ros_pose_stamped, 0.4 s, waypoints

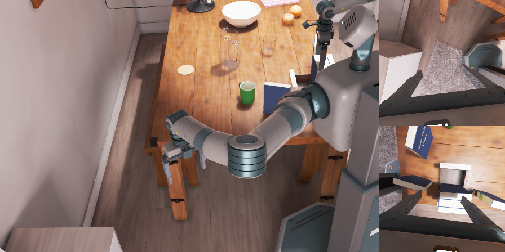R 532 -221 992, -2 0 -100, 84 -54 -2, 128. L 215 639 988, 2 -2 -100, 2 -100 2, 128. Base. Camera -779 989 2169, 69 -27 -67, -43 -90 -9
right_pose: {position: {x: 0.5316, y: -0.2206, z: 0.9916}, orientation: {x: -0.877, y: -0.480, z: 0.009, w: 0.007}}
right_gripper: {position: 0.1280}
left_pose: {position: {x: 0.2151, y: 0.6393, z: 0.9875}, orientation: {x: 1.000, y: 0.011, z: 0.011, w: 0.010}}
left_gripper: {position: 0.1280}
base: {forward: 0.0000, left: 0.0000, turn_left: 0.000}

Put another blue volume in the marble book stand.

right_pose: {position: {x: 0.4294, y: -0.1435, z: 0.9664}, orientation: {x: -0.911, y: -0.410, z: 0.019, w: 0.038}}
left_pose: {position: {x: 0.2148, y: 0.6399, z: 0.9872}, orientation: {x: 1.000, y: 0.011, z: 0.011, w: 0.010}}
base: {forward: -0.0002, left: 0.0001, turn_left: 0.000}
